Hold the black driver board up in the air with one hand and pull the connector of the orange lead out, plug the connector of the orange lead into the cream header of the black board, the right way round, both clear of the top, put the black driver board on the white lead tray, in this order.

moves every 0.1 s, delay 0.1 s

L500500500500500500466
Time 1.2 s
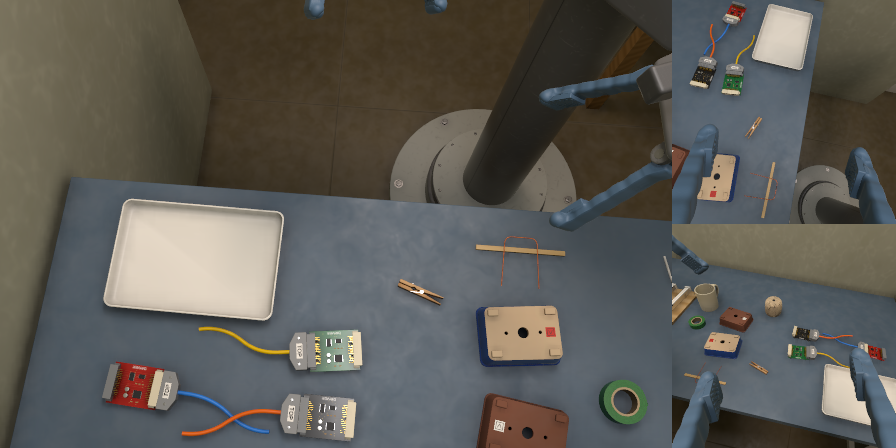C572 R510646355506555416405478479124e465659464 L556656317441581501502500600124e646652273

L496504495
L489510486500501501500
L478521473500501502500
L468531460500501503500
L460539451500502503500
L456543445500502504500
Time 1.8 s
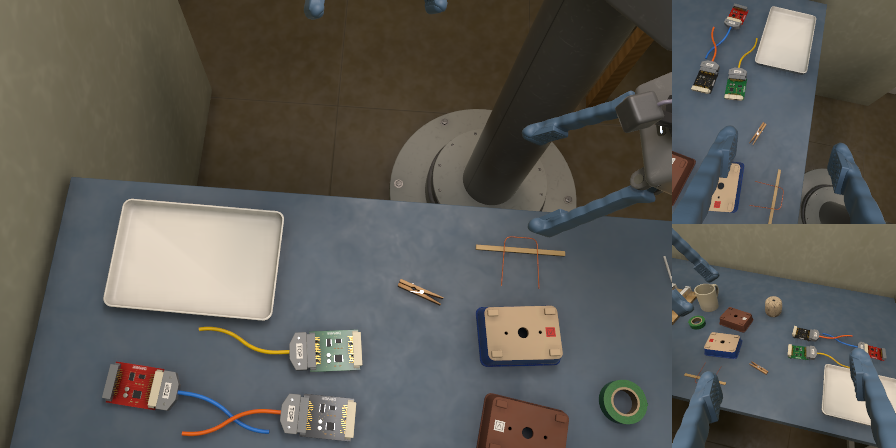C572 R510646355506554416405478479124e465659464 L550662309440580502503500600090e648658274

L454546443500502504500
L454548443500501504500e492533508
L454549444500501504500
L454550444499501504500
L453550445499501505500
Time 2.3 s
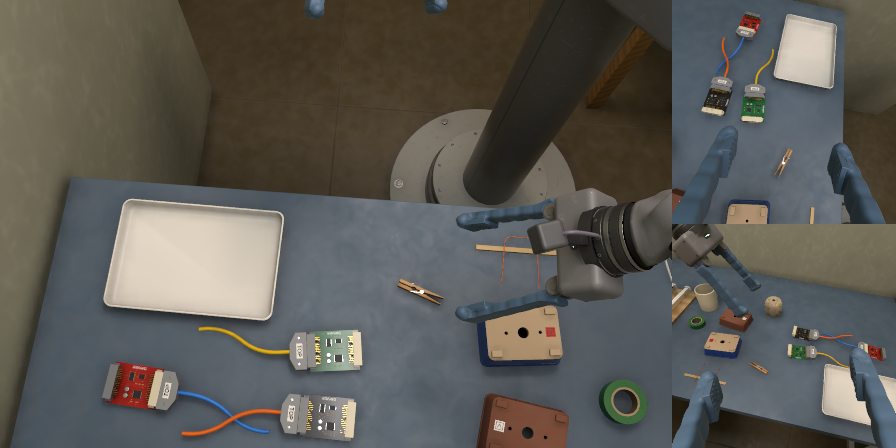C572 R510646355506555416405478479124e465659464 L532679289437577505506499600090e645670277

L453551445499501505500
L454553447499501505500
L454554449499501505500
L454556451499501504500
L454559454499501504500e457524514
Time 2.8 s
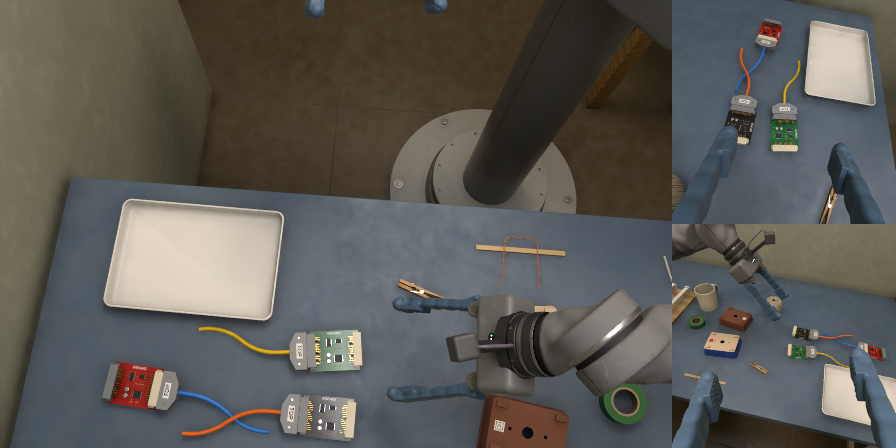C572 R510646355506555416405478479124e465659464 L514699268433574507509499600090e634679280

L458558460499501504500
L463555468
L471547478499500503500
L478539487
L486527493
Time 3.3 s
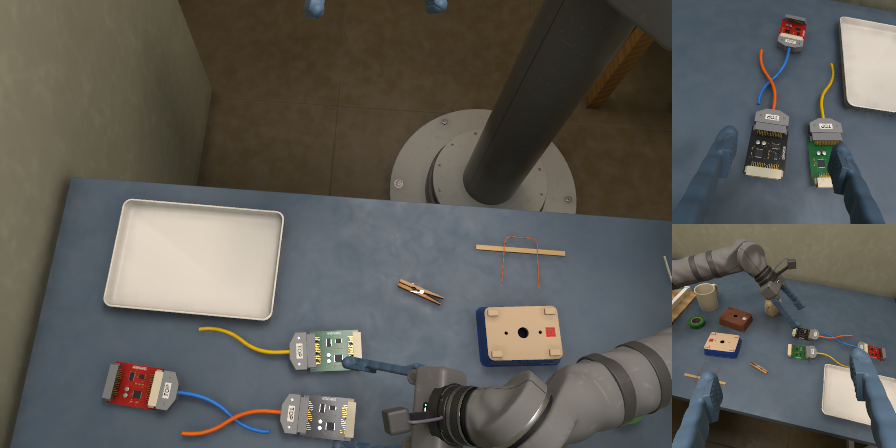C572 R510646355506555416405478479124e465659464 L500719255430571508511499599090e620685285

L492516497
hold
hold
hold
hold
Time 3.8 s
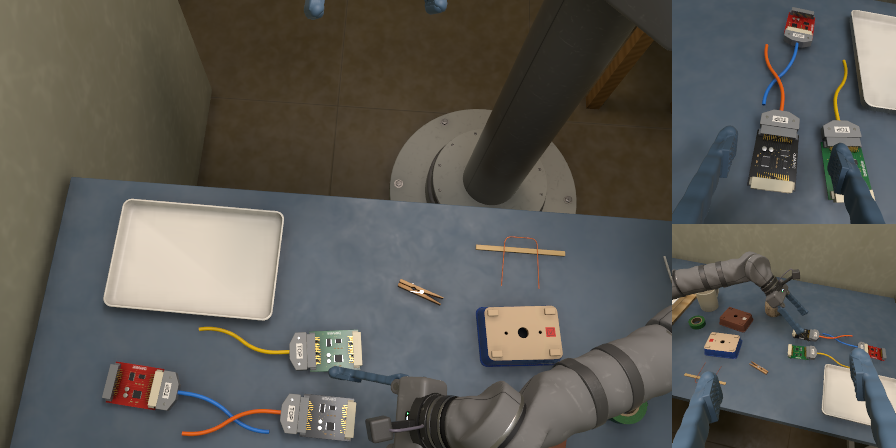C572 R510646355506555416405478479124e465659464 L497725254430571507510500599090e618687286

L494509499500500500490
L489520498
L485529498
L484532498500499500500
L486531499
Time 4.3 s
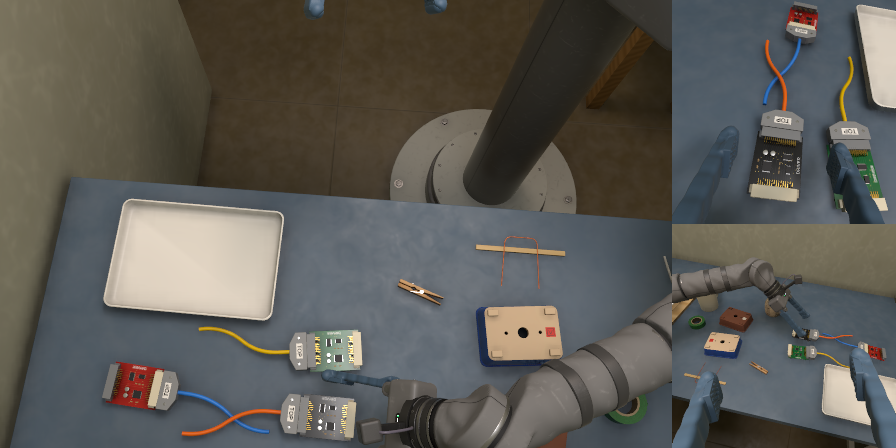C572 R510646355506555416405478479124e465659464 L494732254430571508510500599080e613688288

L488528500500499500494
L491523500
L493517500
L496511500
hold
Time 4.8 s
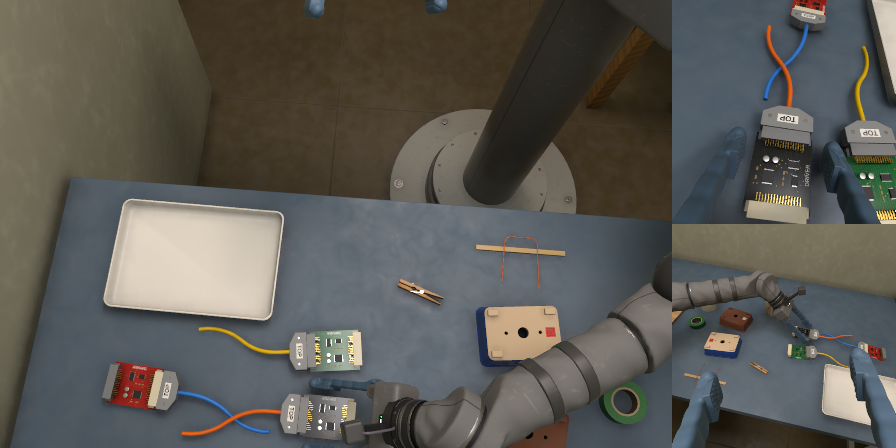C572 R510646355506555416405478479124e465659464 L490740254430571507510500600074e608690291

hold
L500501500500500500460
L500501500500500500460
L500501500500500500460
hold
hold
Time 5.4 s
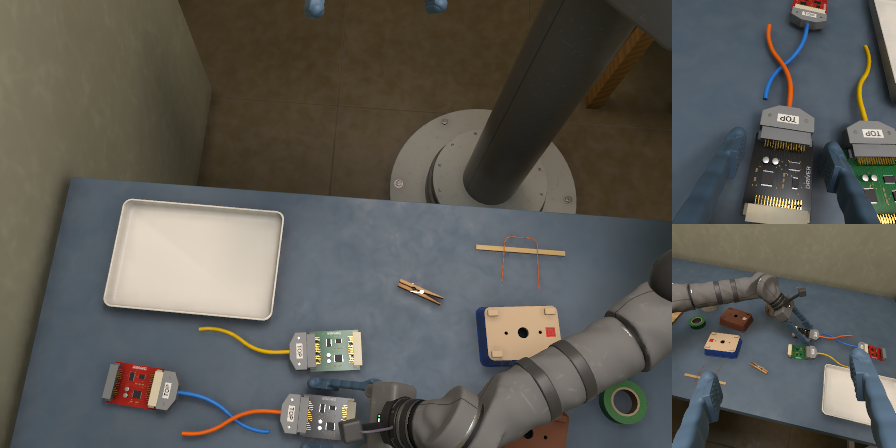C572 R510646355506554416405478479124e465659464 L490740254429571507510500600068e608690292

L500501500500500500460
L500501499500500500490
L500501499500500500490
L500501499500500500490
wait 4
R495502497502501494460 L500488501
R488504493505503486460 L500473504502498499500e505495495
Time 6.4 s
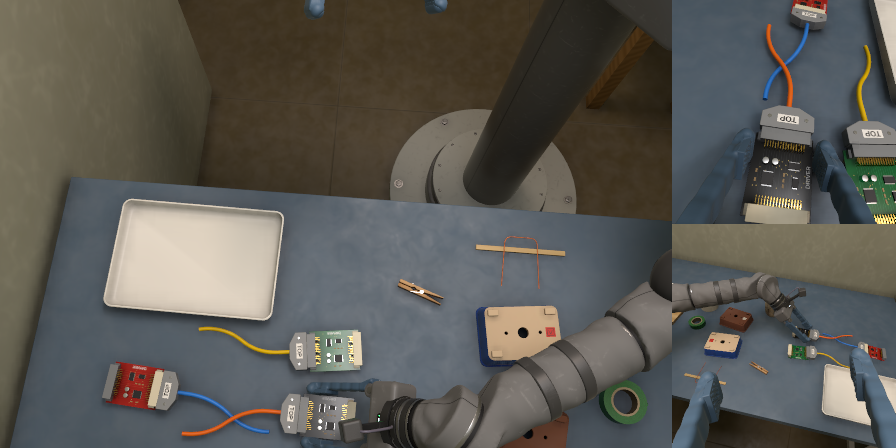C572 R509646355506555416405479479124e465659464 L490740254430571507509500600058e608690291

R479508487510506476460 L500451513508494499500
R471510482514508468500 L500436524515489498500
R466512479517511463460 L500431536521484497500
R465514477520512461460 L501432546526480496500
R465515477522513461460 L500437556529478496500
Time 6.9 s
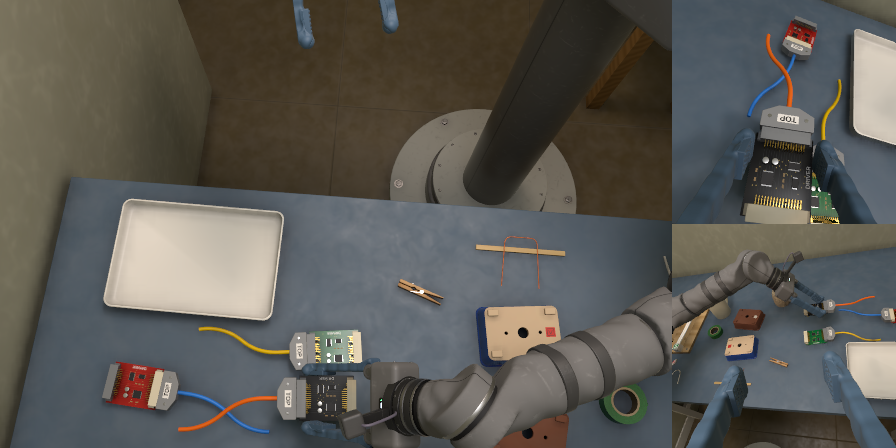C572 R499650349521563425403520489057e465662459 L490719263430571509494482598058e612686288

R465515476524514462475 L501441561530477495500e499499500
R465515476526515464500 L501446566531477495500
R466516476527516465500 L500450570531477494500
R467518476529516467500 L500454572530476493500
R468519475530516469500 L500457574530476493500
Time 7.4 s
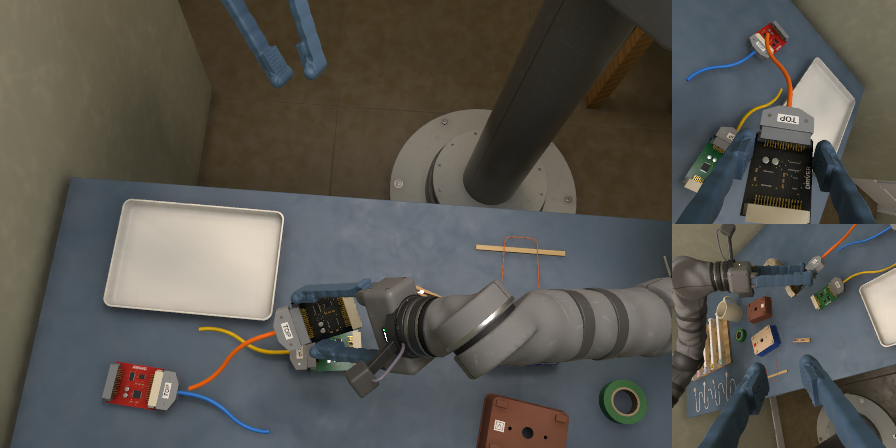C572 R486656340542570442425563521032e464660445 L490698287431571515464449578058e610687288

R470521474532517471500 L501459576530476492500e480498506
R472522474534517472500 L501462575530477492500e481492503
R475526473535517474500 L501466570527479493500e481488500
R479528473536517476500 L501472562524482493500e481490502
R488532474533515481500 L501479550519486494500e484490501
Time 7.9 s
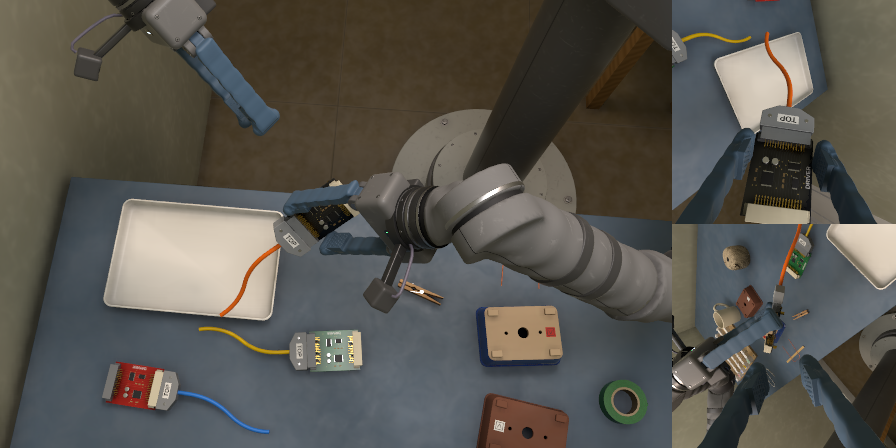C572 R475665330560571463460567563032e466651425 L491684314433571520440431541058e603684290

R497533476529513485500 L501485538515490496500e488490500
R505531480520509491500 L500490523509493497500e494492498
R510527485512506495500 Le497495498
R509518491506503498500 L500498505
hold
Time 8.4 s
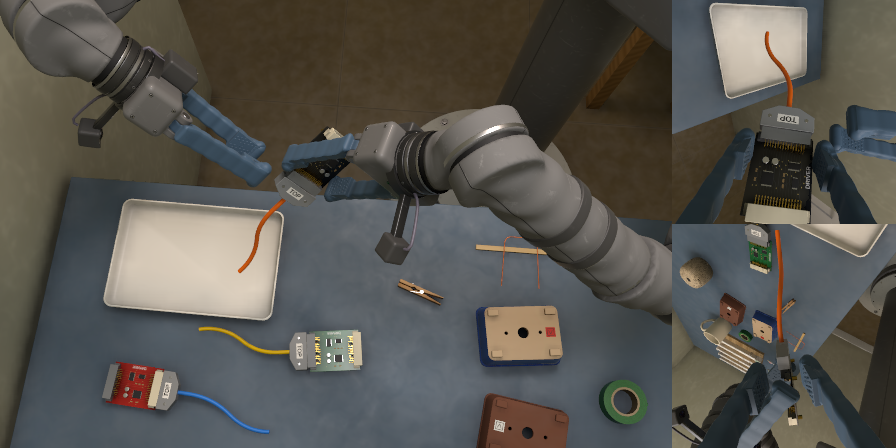C572 R476675323567570474477552583032e471648411 L491680324434571523433430525058e600682290

hold
hold
hold
hold
R507507497500500500496
R514514495
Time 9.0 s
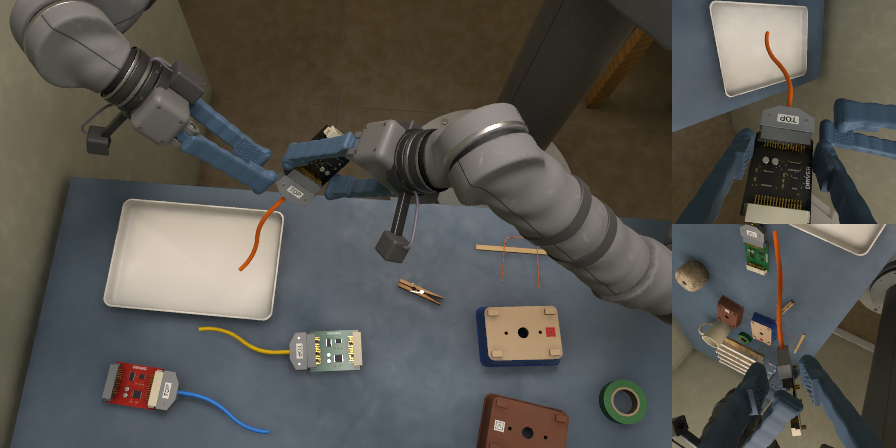C572 R477677322566570475478551583032e472649411 L491681324434571523433430525058e600682290

R520521493
R521522493
R519520493
R516516494
hold
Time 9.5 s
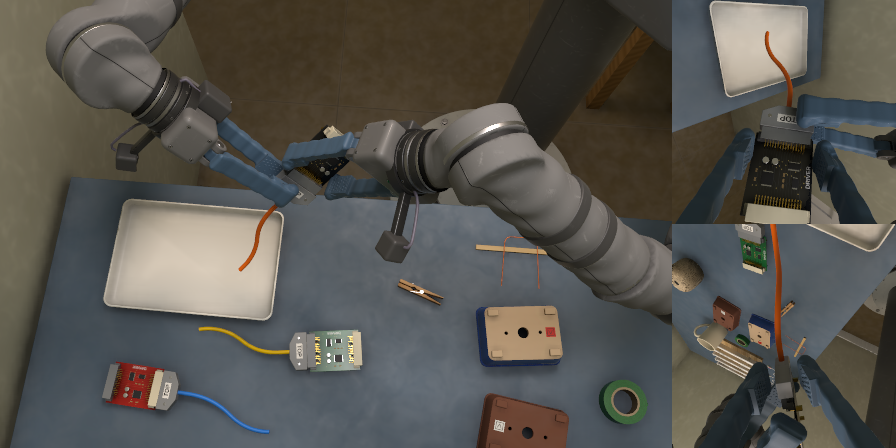C572 R484684320566570475478551583028e473656411 L491681324434571523433430525058e600682290

R506505498
hold
R501501500500500500472
hold
hold
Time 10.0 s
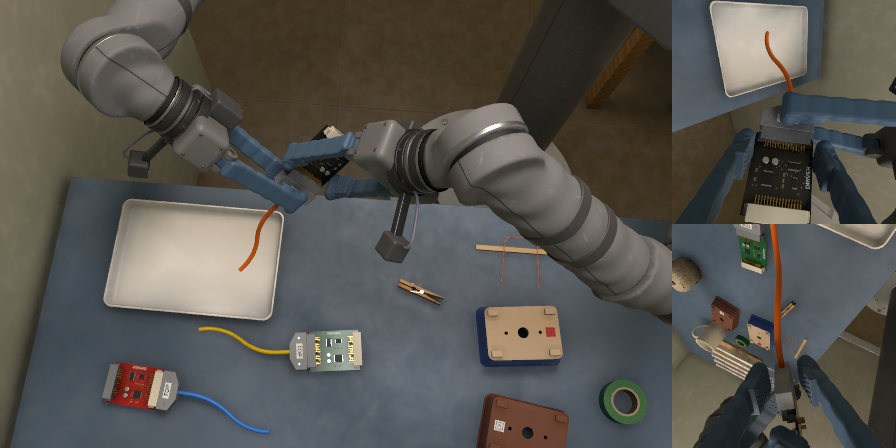C572 R486686319566570475478551583027e473658411 L491681324434571523433430525058e600682290

hold
hold
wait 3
R497502497
R494504494499500501500
R491506492
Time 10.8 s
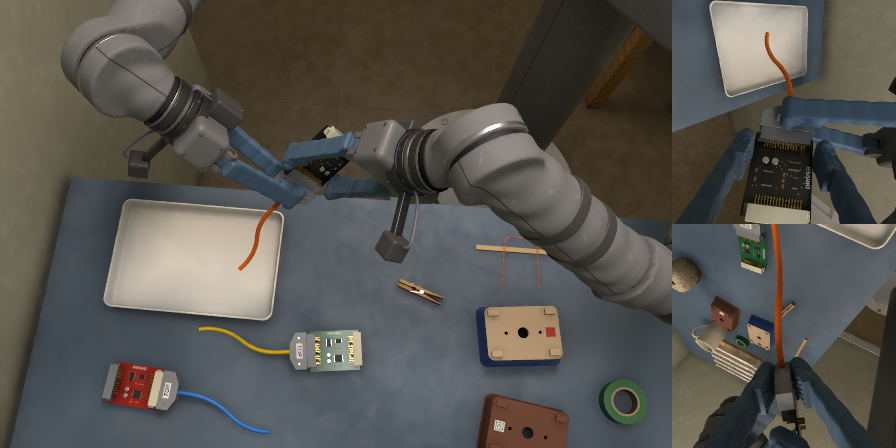C572 R486686319567570475478551583012e473657411 L491681324434571523433430525058e600682290

R489507490498500502500
R488508490 L502498504
R487509490
R486509491499501503500
R485510491
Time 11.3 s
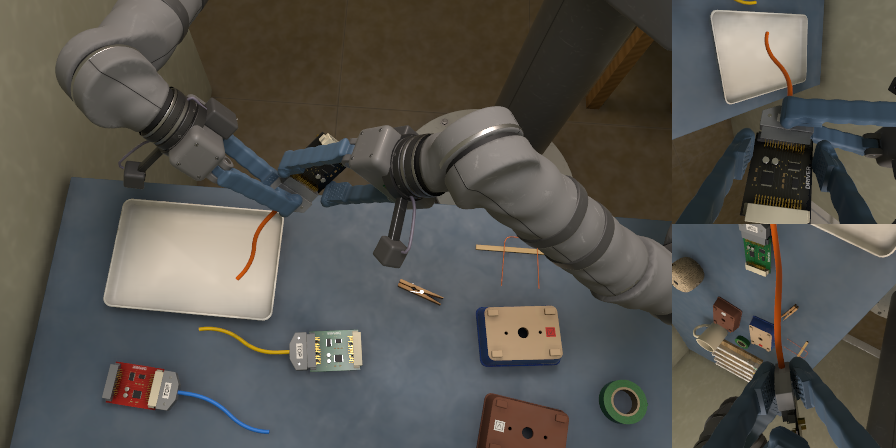C572 R484687316567570475476552582012e475656407 L489682322433571520433430525058e600682290

R485510491
R485510492
R494504495
hold
hold
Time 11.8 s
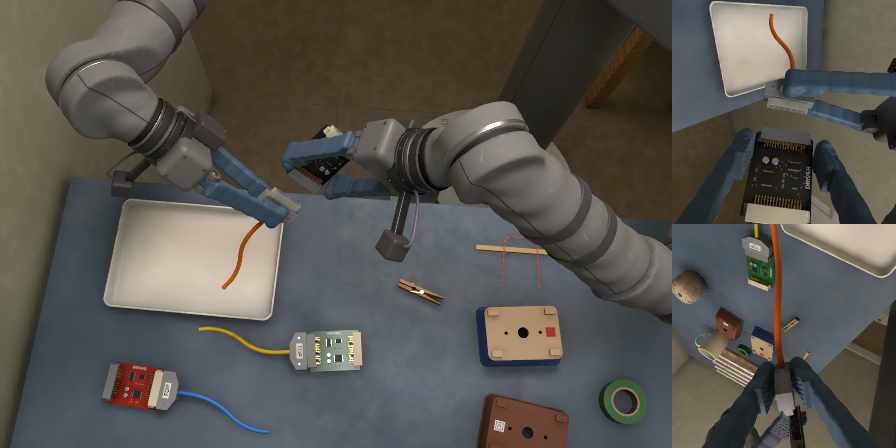C572 R480690314565571474476552582012e476654404 L491680324434571523433430525058e600682290

hold
hold
R499498493495495502500
R498496486490489504500 L500500500499501501500
R499493480486484505500 L500500500493508503500
R501490478484482506500 L500500500485517506500
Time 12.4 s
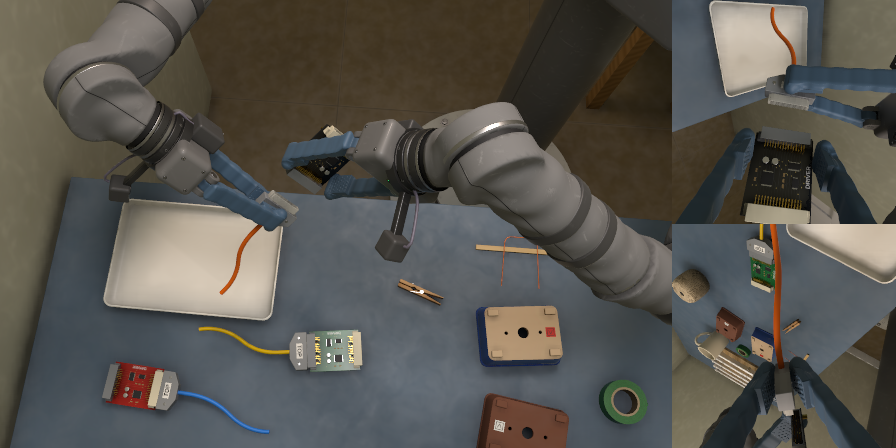C572 R479689312565571474470556577012e479651400 L491680324434571523434430526058e600682289

R504488480484482507500 L500500500473530510500
R506486481483482507500 L500500500463540513500
R508485482483482507500 L500500500455547515500
R510484484483482507500 L501499499452551517500
R511484485484482507500 L501499500451552517500
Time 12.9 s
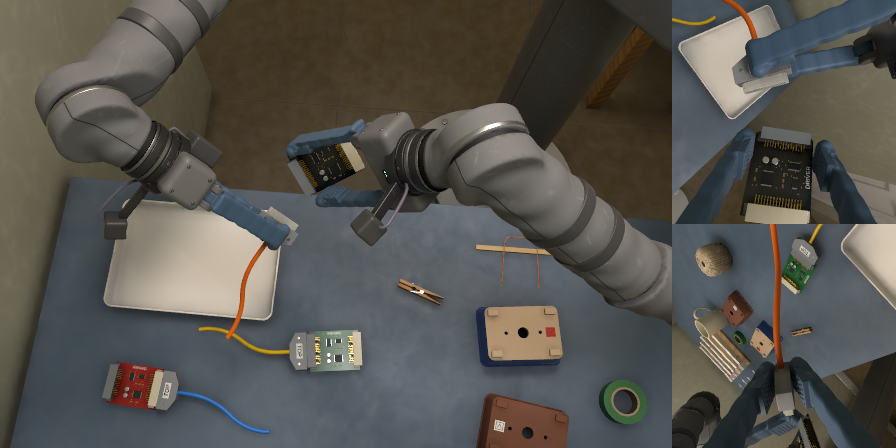C572 R481684304565571474449567554012e486643389 L491681324434571523466444575058e603674284

R512482486484482507500 L501500499451553517500
R513482487484481507500 L500500500451553517500
R514482489483481507500 L500500499451553517500e507477490
R515482490483481507500 L500500500451553517500
R515482492483482506500 L500500500451553517500
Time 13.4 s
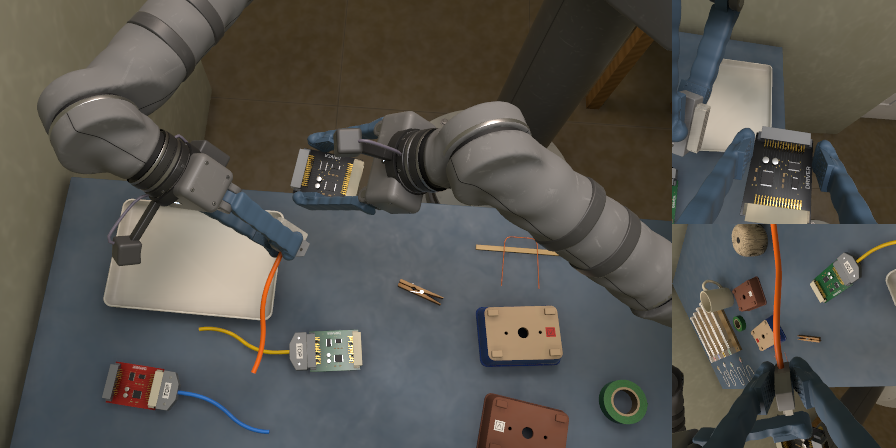C572 R486678299565572475433570524012e491637384 L491680324433571523536503593058e606664279

R516482493483482506500 L500500500451553517500
R517482495483482506500 L501500500450553517500
R518483499483481506500 L500499500450553517500
R517484503483481506500 L500499500451552517500
R517487508483481505500e482513518 L500499500458546514500
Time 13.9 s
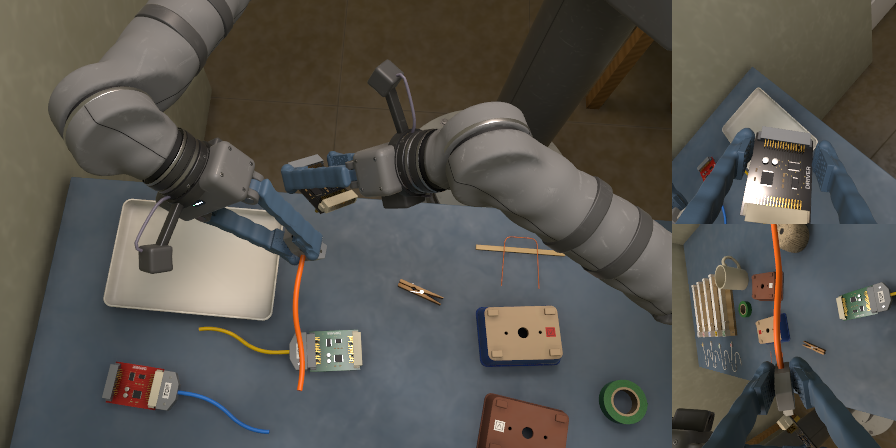C572 R492671297565572475425565492012e488637387 L491680324433571523574560529058e608655277

R515490513483482505500 L500500499466537511500
R512495516483482505500 L500500500478524507500
R507499517484482506500 L500500500
R504501515486484505500
R502502511489487504500
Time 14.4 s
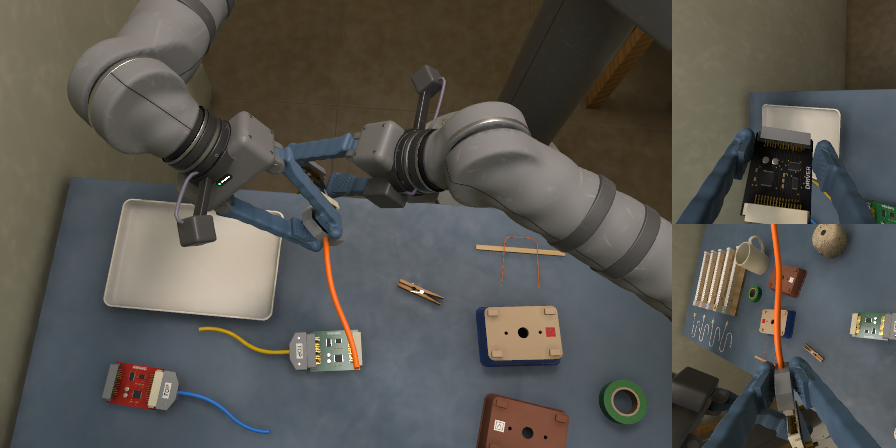C572 R497668302565571474426554460012e481643395 L491680324434571524567570476058e609650276

R501502507
hold
R500501502499498500500
hold
hold
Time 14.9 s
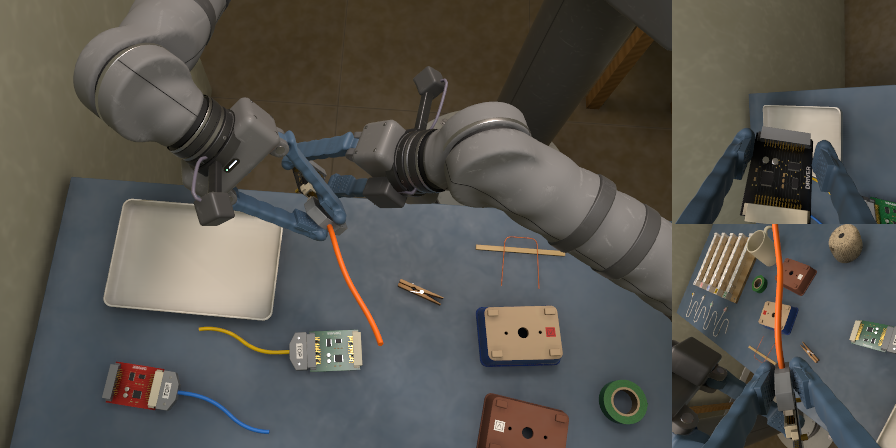C572 R497669304566571475428548450012e480644397 L491680324434571524567570475058e609650276

hold
R500501501
R499503503500501499500
R499504504
R498504505
R499503505
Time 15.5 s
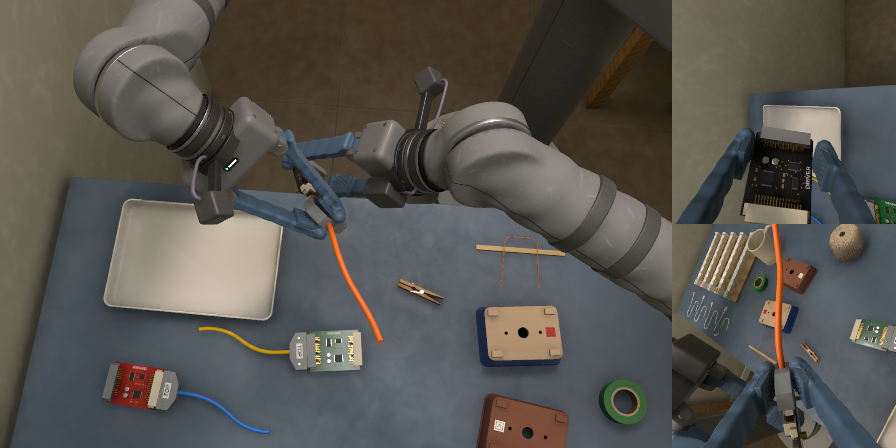C572 R497670305566571475429549450012e479646398 L491680324434571524567570475058e609650276

R499503506
hold
R499502503
hold
hold
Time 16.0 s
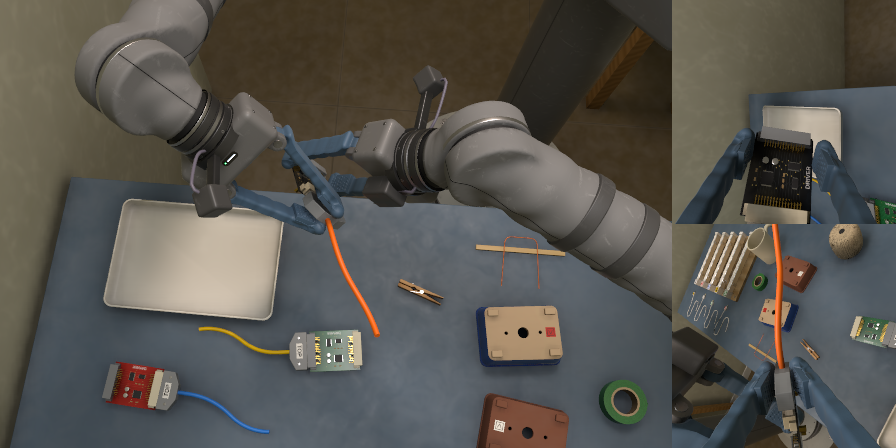C572 R497671306566570474429549450012e478647400 L491681324434571524567570475058e609650276

R500500499501500499500
R500499498502500499500
R501499498
hold
R500500500501500500500
R499501502
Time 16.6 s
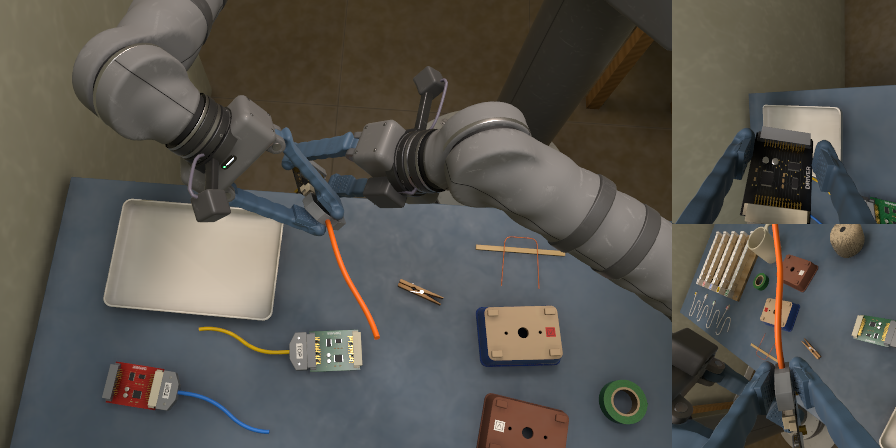C572 R497670306567570476429550451012e479646399 L491680324434571523567570475058e609650276

R499502503
R499503505
hold
hold
hold
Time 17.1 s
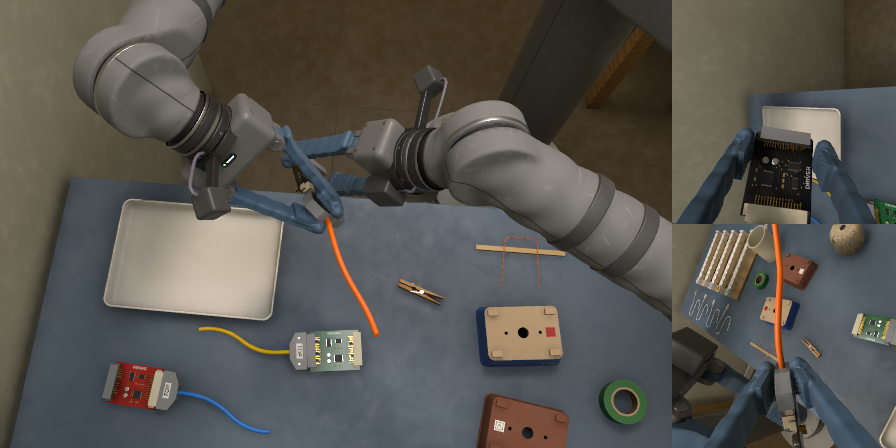C572 R497671307567570476429550451012e478646400 L491681325434571524567570475058e609651276

R499502502
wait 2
R498505505501500500500
R496509508502501500500
R494512511503502500500
R493515514
R491518518503502500500 L500495494499499501500
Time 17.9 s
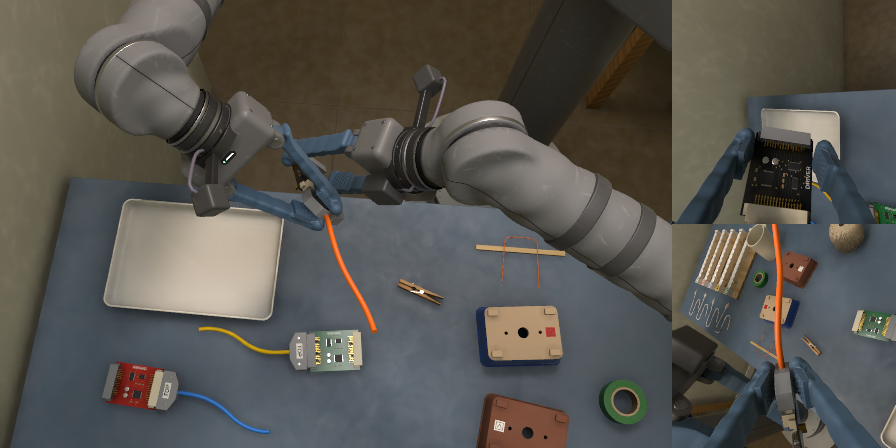C572 R496672309567570475429551452012e477648402 L491682326435572525567570475058e608651276

R490521521504502500500 L501494492
R490520519 L501492489
R491518516
R492515512
R494511508
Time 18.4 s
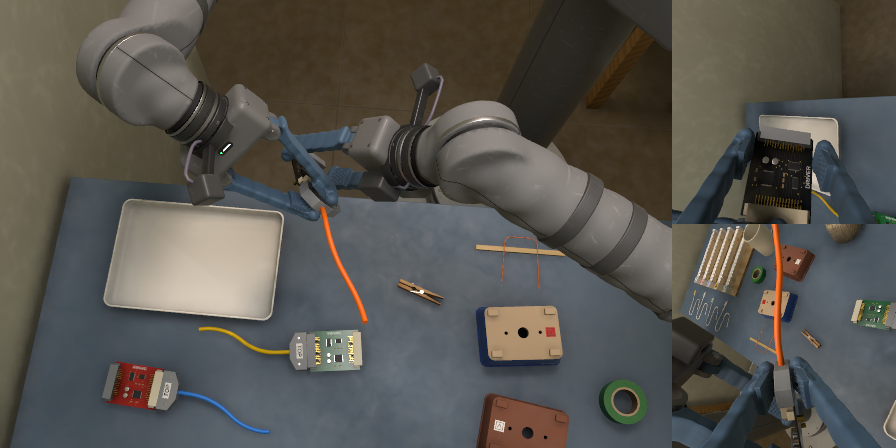C572 R495675312567570475429553454013e475651406 L490683328436572527567570475058e607652276

R497502500501499502500
R501494491499498502500
R504487486498497502500
R506486485498497502500
R504491491
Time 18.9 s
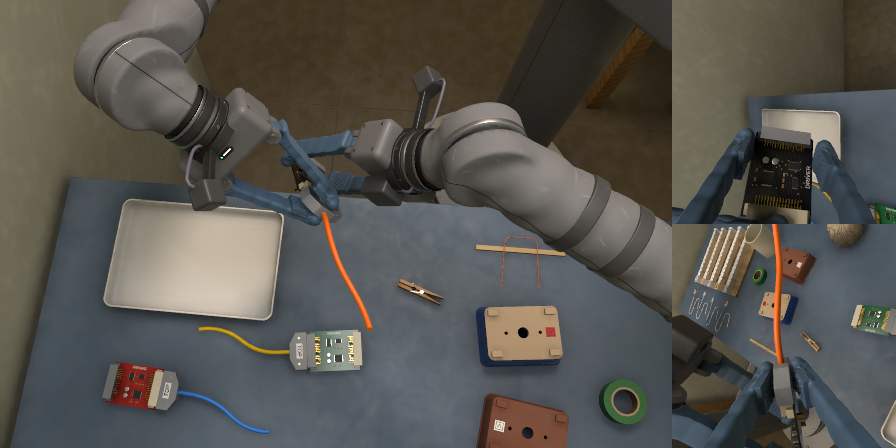C572 R496673309567570476429551452012e477648402 L491681324434571524566570475058e609651276

R502496497
R500500500500500500500
hold
hold
R500500500
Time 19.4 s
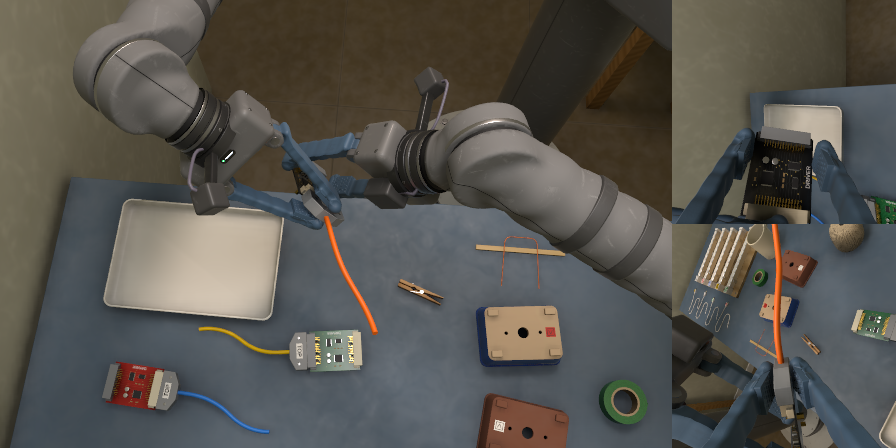C572 R496672308567570476429551451012e477647401 L491680324433571523566570475058e609650276

hold
hold
R500500500500500500518
hold
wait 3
R500500500
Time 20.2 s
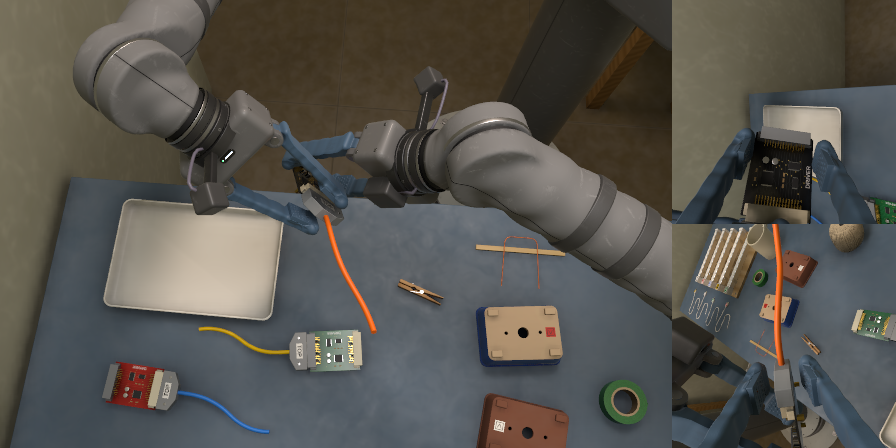C572 R496672308567570476429551451030e477647401 L491681324434571524567570475058e609650276

R492494504
R478483512
R463475522
R454473532
R451478538500500500530 L495500499502498500500
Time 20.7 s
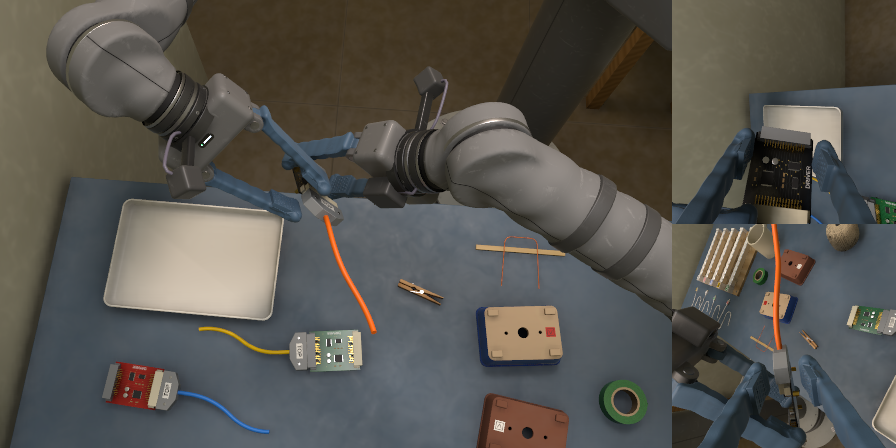C572 R488666313567570476429551451030e475642404 L491680324434571524566570475058e609650276

R450483543e486483525 L486502496507493499500
R452488543 L472505493514486497500
R457492541 L458511490521479496500
R465496535 L448518488527474494500
R473498528 L445524487530470493500
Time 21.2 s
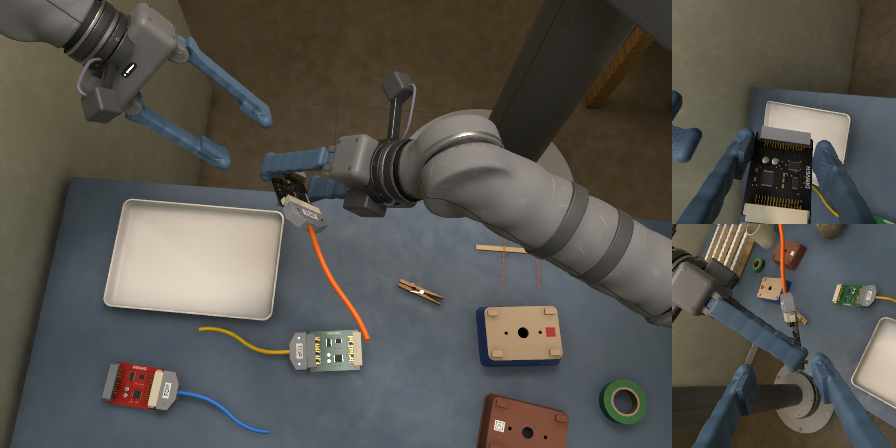C572 R470662329567570475429550451060e470636414 L480683322432569525572570500058e602655279

R482499519 L445529486531468492500
R490500511 L447533486532468492500
L450537487532467491500
L453541488531467491500
L456544489531467490500
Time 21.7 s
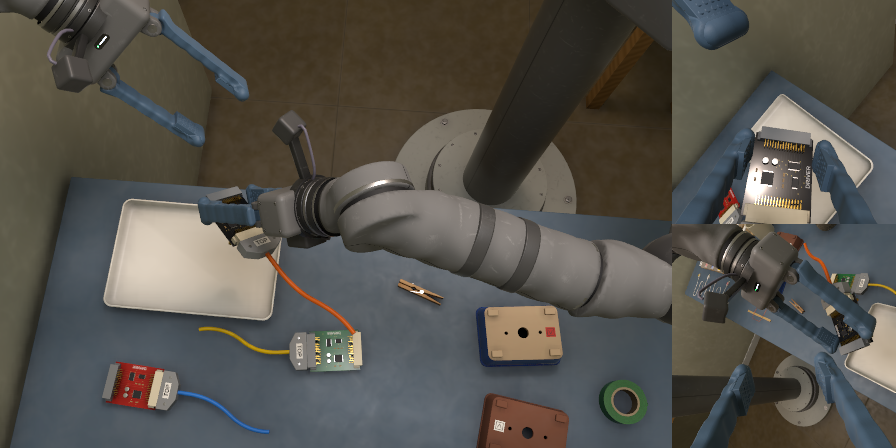C572 R466661334567570476429550451060e469635416 L460695317431567526568549555058e587665289

L459547489530467490500
L463551490530467489500
L468554491530466488500
L474556493526469489500
L480557494519473490500e476519536
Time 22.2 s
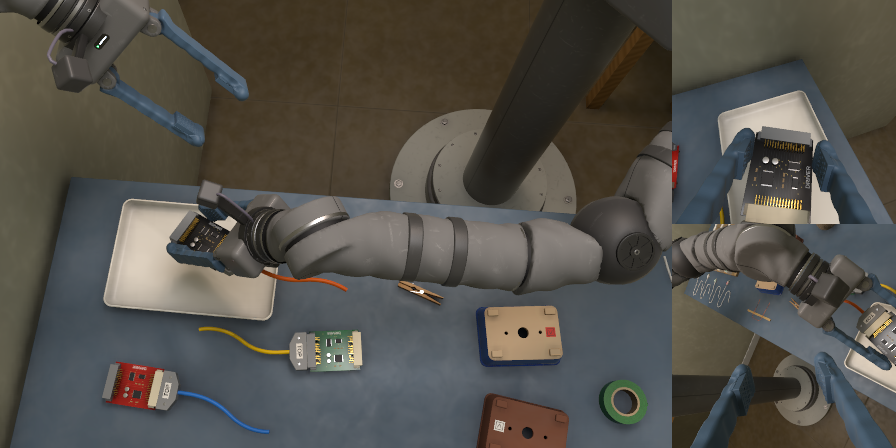C572 R466661334567570476429550451060e469635416 L446714313431568523540510591058e575673303

L486553496511480493500
L491545497
L495533498500493498500
hold
L500509500
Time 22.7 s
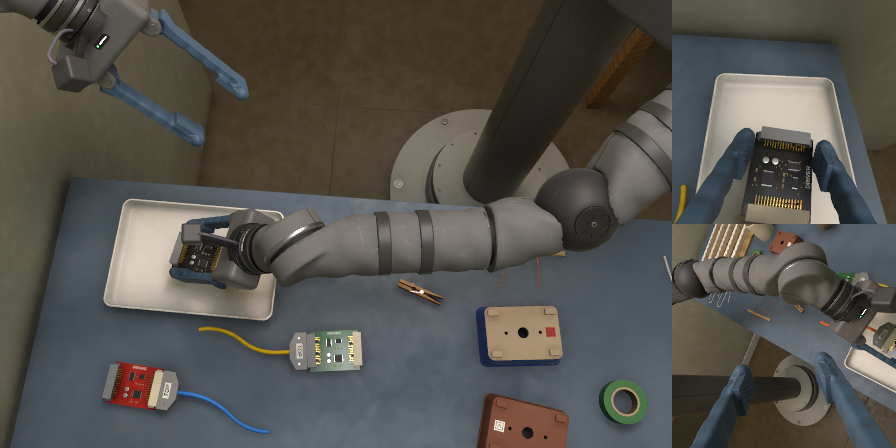C572 R466661334567570476429550451060e469635416 L442730312431571517524500597058e570678312

hold
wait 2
L500500500
L500505500
L500512500
L500519500
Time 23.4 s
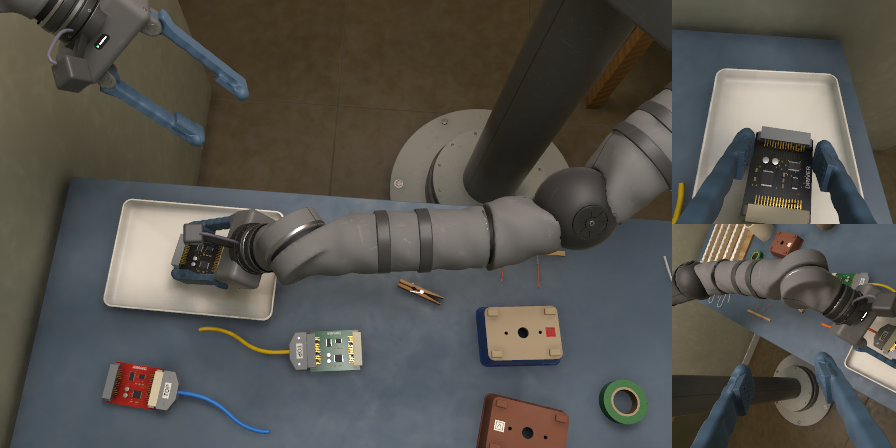C572 R466661334567570476429551451060e469635416 L443731312431571516524500597058e570679312

L500521500
L500519500
L500515500
L500511500500500500512
hold
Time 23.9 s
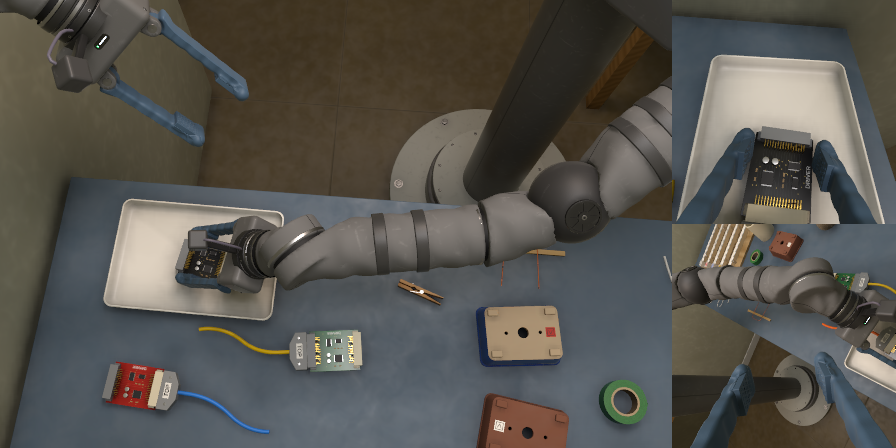C572 R466661334567570476429551451060e469635416 L442738312432571516524500597058e569681315

hold
hold
hold
hold
hold
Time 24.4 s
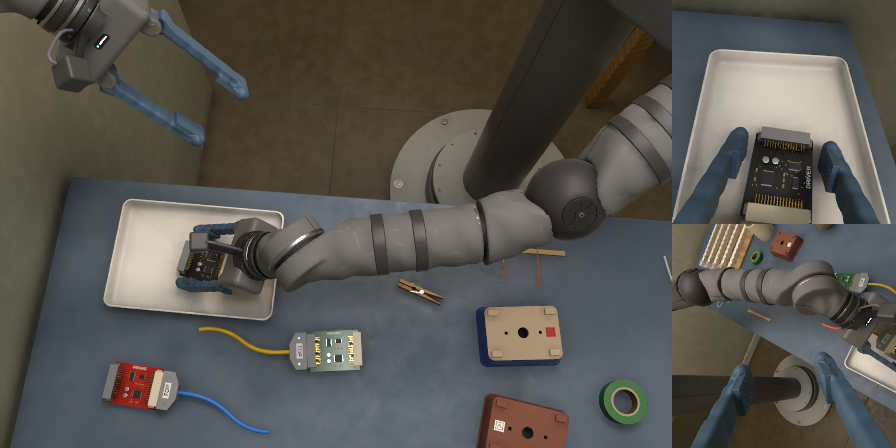C572 R466661334567570476429551451060e469635416 L443739312432571517524500597071e569681316

hold
L501491500
L502480499500500500520
L505465498
L509453498
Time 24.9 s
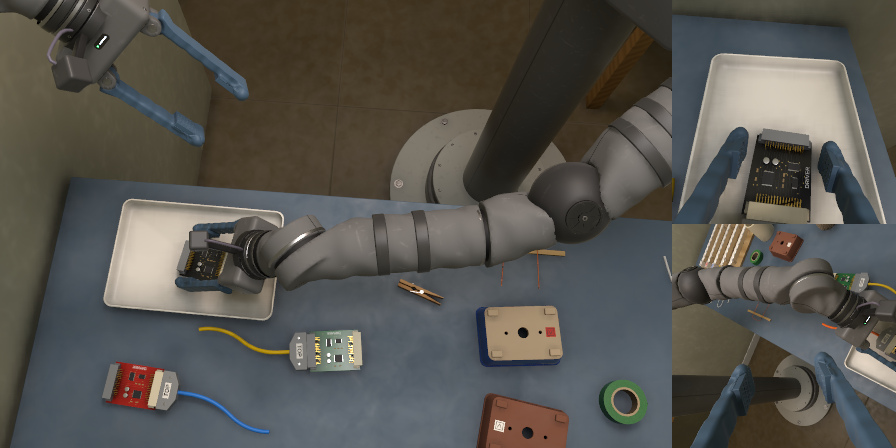C572 R466661334567570476429551451060e469635416 L443735312431571516524500597071e570680313

L514447497
L518445497
L518451496
L516462497
L511476498
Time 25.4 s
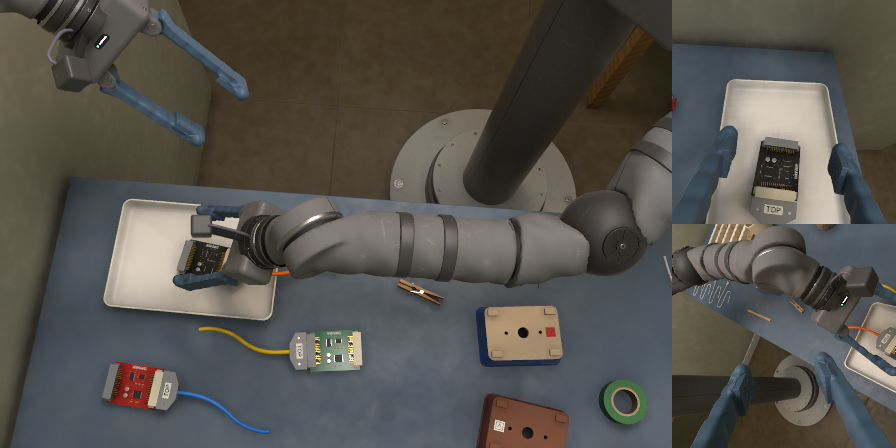C572 R466661334567570476429551451060e469635416 L449716310431571516523501597091e577675302

L506487499
hold
hold
hold
hold
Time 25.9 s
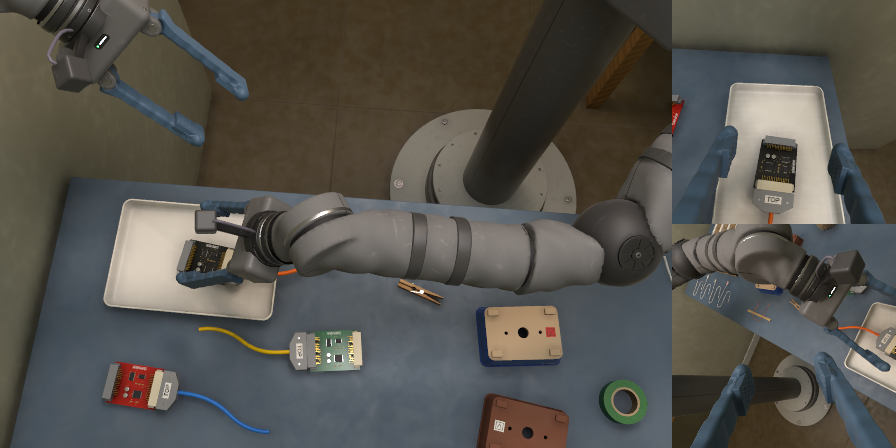C572 R466661334567570476429551451060e469635416 L450712310431571516524500597091e578673300

hold
hold
hold
hold
hold
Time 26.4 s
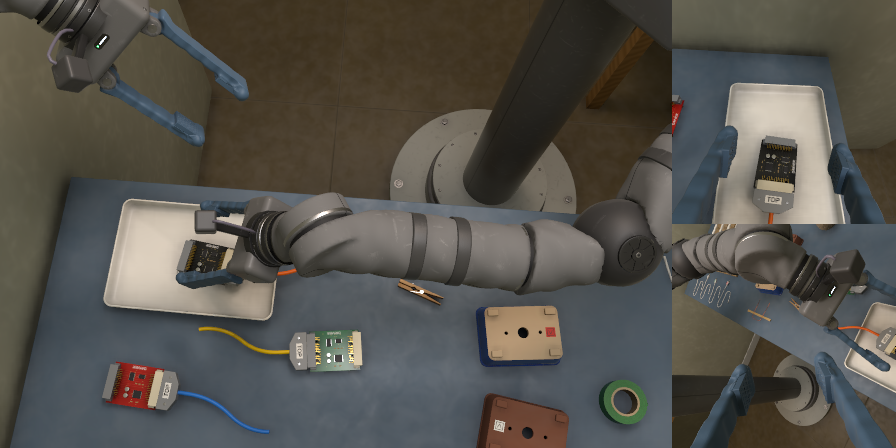C572 R466661334567570476429551451060e469635416 L450712310431571517524500597091e578673300

hold
hold
hold
hold
hold
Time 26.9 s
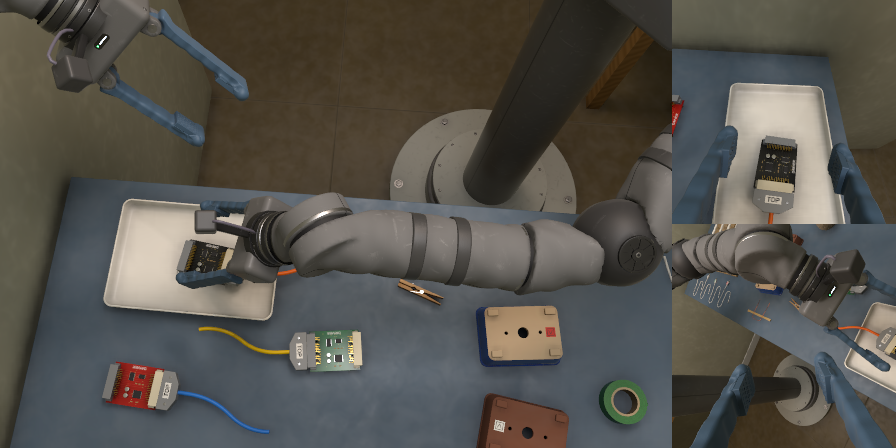C572 R466661334567570476429551451060e469635416 L450712310431571517524500597091e578673300

done
